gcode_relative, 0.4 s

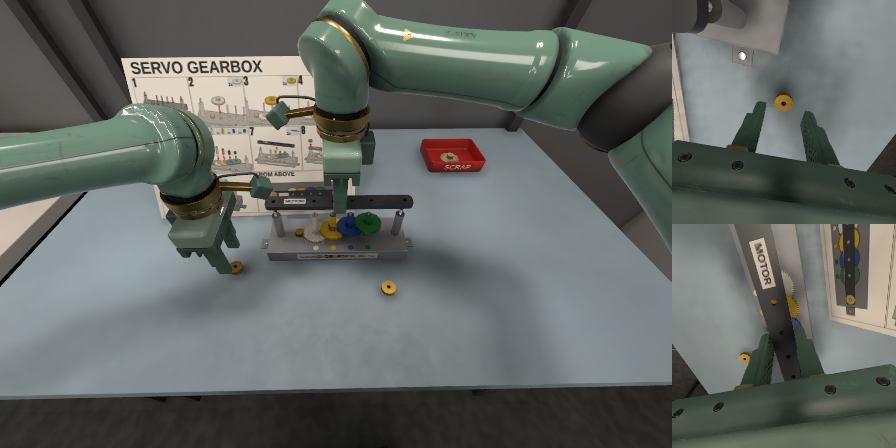R 521 -60 123, 0 0 -100, 99 -12 0, 25. L 484 137 53, 0 0 -100, -99 12 0, 42. Base. Head -8 49. Camera 216 -11 413, 65 -9 -75, -14 -99 0

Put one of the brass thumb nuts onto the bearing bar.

T1 G91 G1 X0.0 Y1.0 Z-2.9 A0.0 B0.0 C0.0 S0.0
T2 G91 G1 X0.2 Y0.3 Z-15.8
